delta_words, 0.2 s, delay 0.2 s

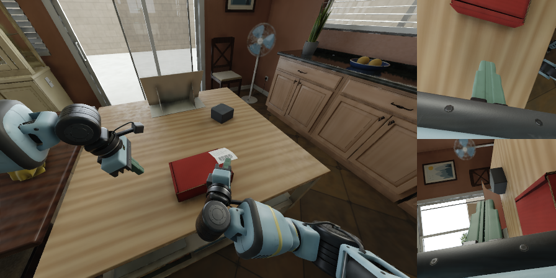R 69 393 312, 28 14 95, 6 98 -17, 0. L -225 377 267, 23 96 12, 38 2 -92, 0. Base. Head 0 42. Camera 559, 0 67 74, 100 0 0

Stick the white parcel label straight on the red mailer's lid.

R left 53 down 23 away 2 cw 1 close 1 L right 63 down 3 away 62 tipaway 1 cw 1 B500500500 E499500
